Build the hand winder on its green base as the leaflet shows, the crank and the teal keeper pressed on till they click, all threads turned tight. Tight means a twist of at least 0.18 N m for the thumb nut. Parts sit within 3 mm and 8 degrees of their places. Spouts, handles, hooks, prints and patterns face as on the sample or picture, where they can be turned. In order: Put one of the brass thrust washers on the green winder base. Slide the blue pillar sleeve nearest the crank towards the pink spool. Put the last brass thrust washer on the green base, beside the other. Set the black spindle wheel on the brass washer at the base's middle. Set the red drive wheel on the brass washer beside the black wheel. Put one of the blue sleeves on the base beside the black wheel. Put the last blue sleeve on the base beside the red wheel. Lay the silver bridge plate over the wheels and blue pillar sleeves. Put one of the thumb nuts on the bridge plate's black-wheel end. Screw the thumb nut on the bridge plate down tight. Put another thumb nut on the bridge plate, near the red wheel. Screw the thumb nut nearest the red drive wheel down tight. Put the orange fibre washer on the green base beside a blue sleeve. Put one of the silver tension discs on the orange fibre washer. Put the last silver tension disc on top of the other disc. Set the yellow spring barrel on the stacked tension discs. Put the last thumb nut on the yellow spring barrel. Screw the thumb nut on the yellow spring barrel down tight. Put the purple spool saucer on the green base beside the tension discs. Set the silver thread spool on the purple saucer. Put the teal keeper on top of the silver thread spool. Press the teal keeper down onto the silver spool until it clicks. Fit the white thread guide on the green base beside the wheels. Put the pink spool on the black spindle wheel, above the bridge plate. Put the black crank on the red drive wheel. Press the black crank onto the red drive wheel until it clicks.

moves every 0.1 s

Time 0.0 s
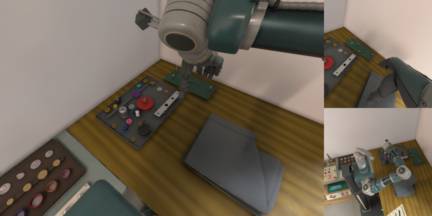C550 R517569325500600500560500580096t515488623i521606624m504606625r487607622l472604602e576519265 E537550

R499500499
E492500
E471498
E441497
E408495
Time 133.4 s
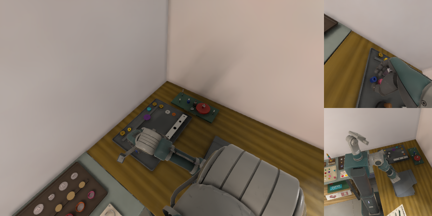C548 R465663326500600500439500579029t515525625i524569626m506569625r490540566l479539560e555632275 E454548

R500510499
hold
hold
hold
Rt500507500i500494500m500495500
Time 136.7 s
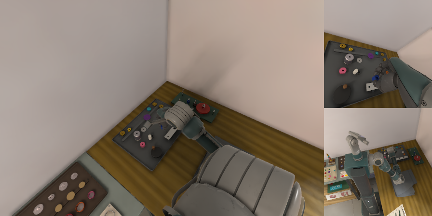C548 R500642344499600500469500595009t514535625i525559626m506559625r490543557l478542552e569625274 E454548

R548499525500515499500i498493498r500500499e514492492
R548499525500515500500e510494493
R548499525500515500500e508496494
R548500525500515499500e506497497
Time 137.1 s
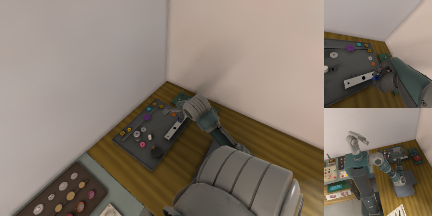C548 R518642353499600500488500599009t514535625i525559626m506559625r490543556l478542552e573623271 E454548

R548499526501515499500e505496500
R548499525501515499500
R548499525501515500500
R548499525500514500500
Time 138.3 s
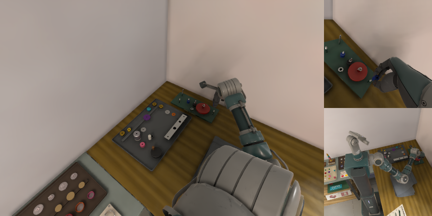C548 R569646380499600500541500591009t514535625i524559626m506559625r490543556l478542552e575619279 E454548

R504516502
R502517500
R500513499
R499507499
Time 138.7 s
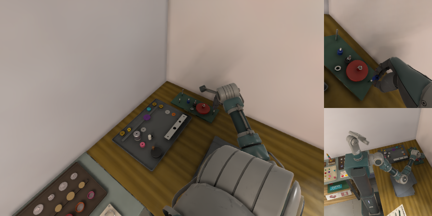C548 R570652381500600500541500591009t514535625i524559626m506559625r490543556l478542552e574620278 E454548

hold
hold
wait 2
Rt503510497i498492497l500500499
hold
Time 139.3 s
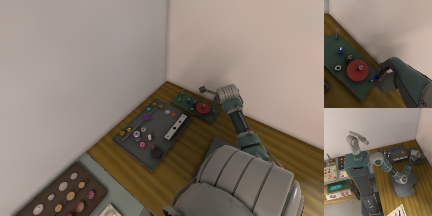C548 R570653381500600500541500591009t514535625i524559626m506559625r490543556l478542551e573620278 E454548

hold
hold
R501503499500500502500
R502506499500500503500
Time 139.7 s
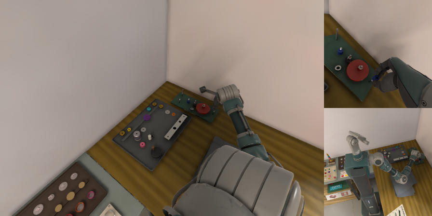C548 R570653381499600500541500591009t515535625i524559626m506559625r490543556l478542551e573620278 E454548

R502506499
R501505499
R500504499
R499503499
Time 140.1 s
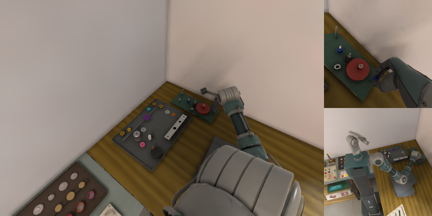C548 R571656381497600500541501591009t515535625i524559626m506559625r490543556l478542551e573621277 E454548

hold
R499500499
R499500499
hold
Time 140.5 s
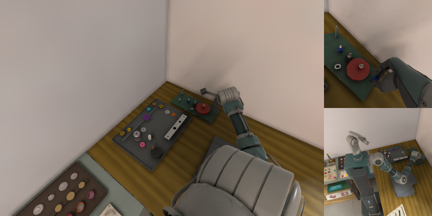C548 R571657381497600500541501591009t515535625i524559626m506559625r490543556l478542551e573621277 E454548

hold
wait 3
R499499500
hold
hold
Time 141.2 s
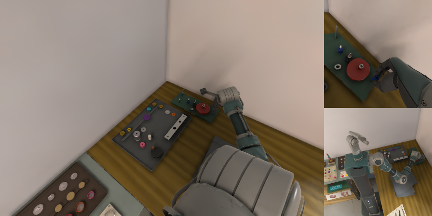C548 R571657381497600500541501591009t515535625i524559626m506559625r490543556l478542551e573621277 E454548

Rt502510497m501498499
hold
R499500499
R499505500
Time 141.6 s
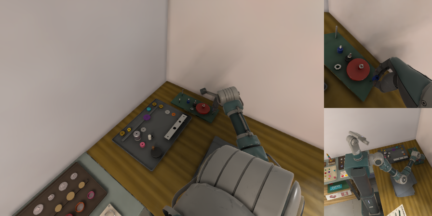C548 R571657381497600500541501591009t514535625i524559626m507559625r490543556l478542551e573621277 E454548

R499510500
R499513500
R499514500i498493498m500497500
R499513500
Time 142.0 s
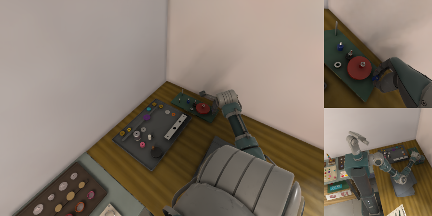C548 R571662381497600500541501591009t514535625i524558626m507559625r490543556l478542551e571622277 E454548

R499512500
R498507500t503511497l501500500
Rt502508498i499495498m500498499
Rt501503500i500498500m500499500l501500500
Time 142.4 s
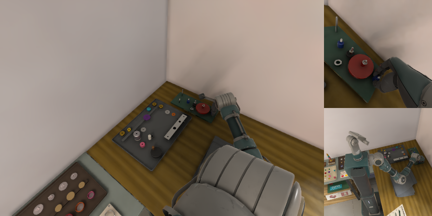C548 R571665381498600500541501591009t514534625i524558626m507559625r490543556l478542551e570623277 E454548

Rt500499500i500501500m500501500l499500500
R499499499i500502500m500502500
R499499499t501498500i500502500m500502500
Rt501498500i500503500m500503500
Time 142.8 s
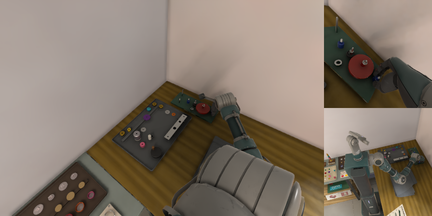C548 R571665381497600500541501591013t513532625i524560626m507561626r490543556l477542551e571623276 E454548

Rt501495500i500506500m500506500r500499501l501500501
Rt501495499i500506499m500506499r500500503l501498503
Rm500504500r500499504l501498506
Ri500502500m500501500r500500505l501499503
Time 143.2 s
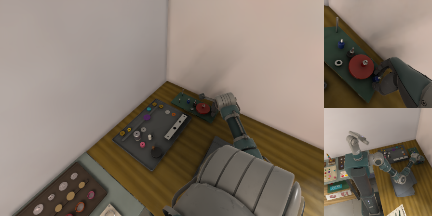C548 R571665381497600500541501591024t514527624i524566625m507567625r490542559l478540554e571623276 E454548

Rt501500500r500498505l501500502
Rr500500503l501500502
Rr500500502
Rr500500502
Rl500500502
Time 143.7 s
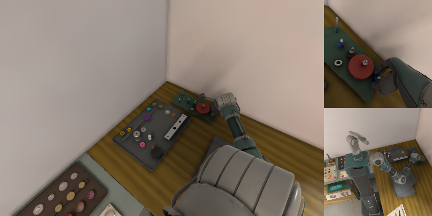C548 R571665381497600500541501591024t515527624i524567626m507567625r490541565l479540557e571623276 E454548

hold
R499495499r500499501l500500502e501494501
R499487499e501487501
R500478499r500499501e501480502
R500473499e501477502
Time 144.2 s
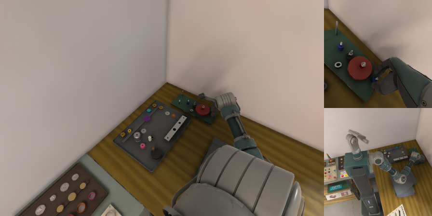C548 R571664381497600500541501591024t515527624i524567626m507567625r490540566l479540559e571622276 E454548

R499473499e501476502
R499475499e501477502
R499479499e500478502
R500479500e500479502
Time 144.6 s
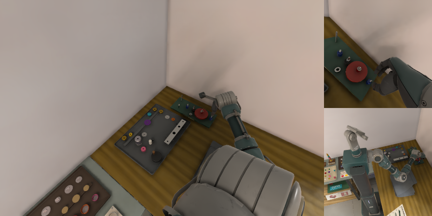C548 R571663381497600500541501591024t515527624i524567626m507567625r490540566l479540559e571622276 E454548

R499483499e499480501
R499489499e498484501
Re499492501
hold
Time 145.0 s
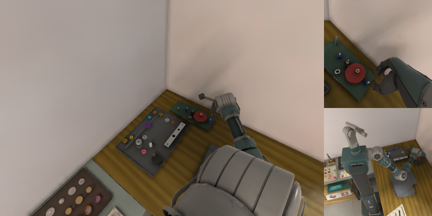C548 R570665381497600500541501591024t515527624i524567626m507567625r490540566l479540559e571623276 E454548

hold
hold
R499498499501501500500t500499500
R495494497501505500500t500494500i500506500m500506500
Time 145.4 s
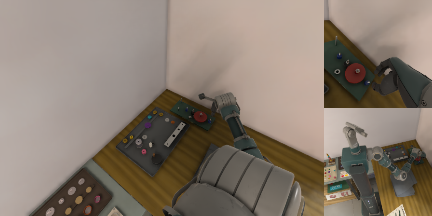C548 R570665381497600501542501591024t515527624i524567626m507567625r490540566l479540559e571623276 E454548

R489492495500510500500t500493500
R483493493500515500500i500506500
R480497492500518500500m500502500
R478500492499519500500
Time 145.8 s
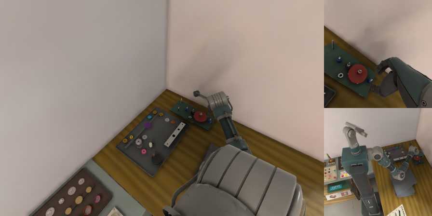C548 R566662379497600502556500583037t515521624i524573626m507572625r490540566l479540559e564627277 E454548

R479500492499519500500
R479500492500519500500
R479499491500519500500
R479499491499520500500
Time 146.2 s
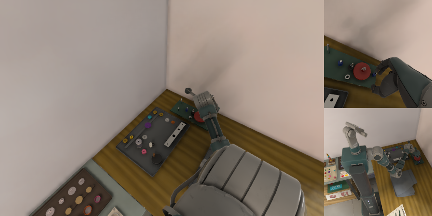C548 R556662376498600502579500562038t515521624i524573626m507573625r490540566l479540559e554632279 E454548

R479500491499520500500
R479500492499519500500
R479500492499519500500e476503511
R479499492500519500500e476501512
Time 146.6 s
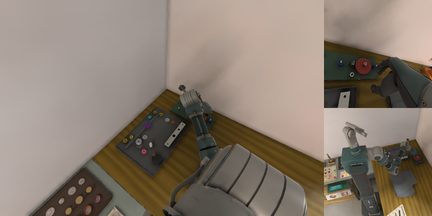C548 R547662373499600502593501537038t515521624i524573626m507573625r490540566l479540559e543634284 E454548

R479500491500519500500e475501511
R479500491499519500500
R480500491499519500500
R480501492500519500500e463500509
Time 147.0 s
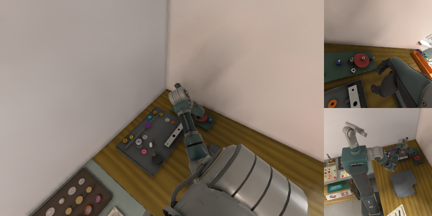C548 R538663370500600502600500510038t515521624i524573626m507573625r490540566l479540559e532634288 E454548

R480501491500519500500e453499507
R478501491499519501500e453497507
R478502491499519501500e463494508
R480503491499520500500e465492508
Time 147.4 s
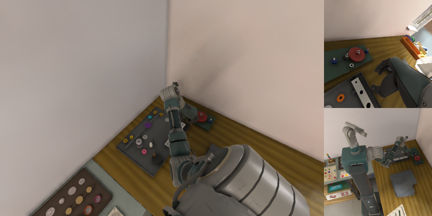C548 R531663367499600501599501486038t515521624i524573626m507573625r490540566l479540559e514633290 E454548

R481504491500520500500e461489507
R480505491500519500500e460487507
R479507492500518500500e464486507
R482509493499516500500e473488507
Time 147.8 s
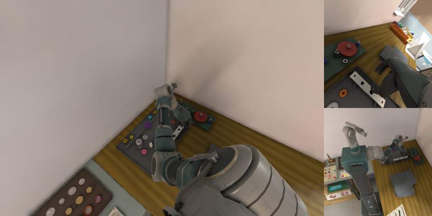C548 R521666364500600501590501456038t515521624i524573626m507573625r490540566l479540559e498629292 E454548

R485510494499514500500e482490507
R490512495500510500500e490493505
R493515496500507500500
R496520497
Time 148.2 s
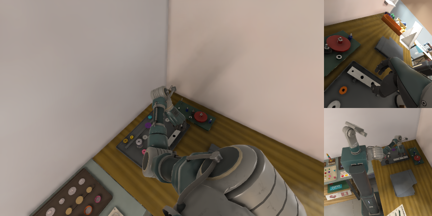C548 R516671362500600500582500442038t515521624i524573626m507573625r490540566l479540559e493626294 E454548

R499524498
R500524499
R500519499
R500510499
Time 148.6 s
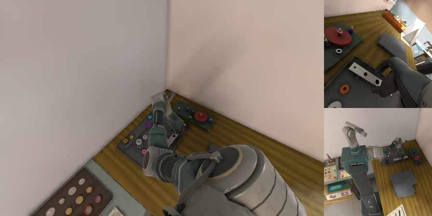C548 R516681362500600500581500441038t515521624i524573626m507573625r490540566l479540559e493626294 E454548

hold
hold
R500499498
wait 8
R501499499
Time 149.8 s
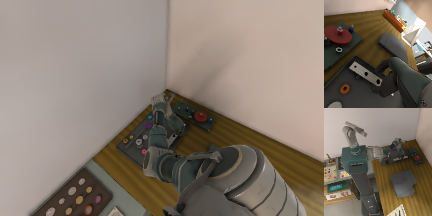C548 R516682362500600500581500442038t515521624i524573626m507573625r490540566l479540559e494626294 E454548

hold
hold
hold
R500506496
R500513495
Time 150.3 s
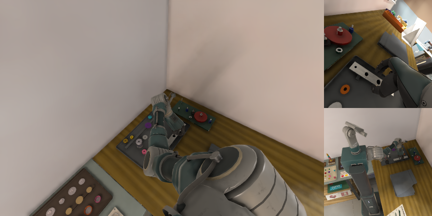C548 R516683362500600500581500442038t515521624i524573626m507573625r490540566l479540559e494627294 E454548

R500514495
R500510498
R500505499
hold
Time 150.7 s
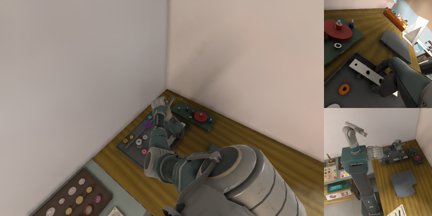C548 R516688361500600500581500442038t515521624i524573626m507573625r490540566l479540559e494627293 E454548

hold
Rt500503500i500496500m500497500
Rt500506500i500494500m500495500
Ri500494500m500495500
Rt500505500i500494500m500495500
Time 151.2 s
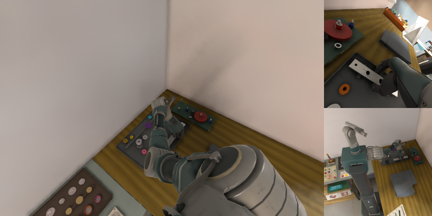C548 R516687361500600500581500442029t515525624i524569626m507569625r490540566l479540559e494627294 E454548

Rt500499500m500495500
Rt500503499i500497499m500498499
Rt501510497i499496498m499497498r500501498l500500499
Rt502518496i499494498m499495498r500500497l500500497
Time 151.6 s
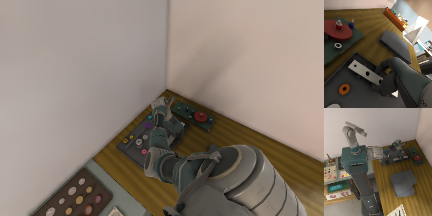C548 R516687361500600500581500442027t515524624i524566626m507566625r490540566l479540559e494627294 E454548

Rt502519495i499492498m499493497l501500497
Rt501517496r500500497
Ri499490498m500492497r500500497l501501498
Rl500500498
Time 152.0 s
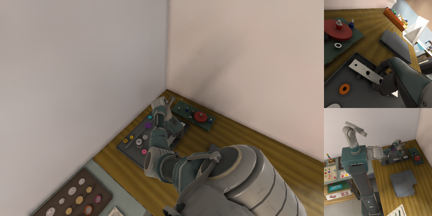C548 R516688361500600500581500442025t515527624i524567625m506567625r490540562l479540556e494627293 E454548

Rr500500497l500500498
R500498498l500500498
R500493498r500500497l500501498
R500485499
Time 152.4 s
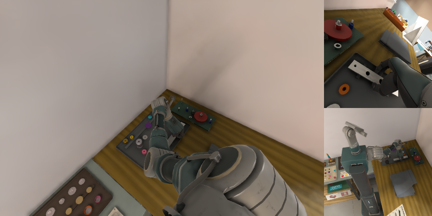C548 R516687361500600500581500442025t515526624i524566626m506567625r491540559l479540553e494627293 E454548

R500473499r499501498l500501498
R501463498500499501500
R507456498500495500500
R515455498500490500500t502517495r500501499l500501499e501503497
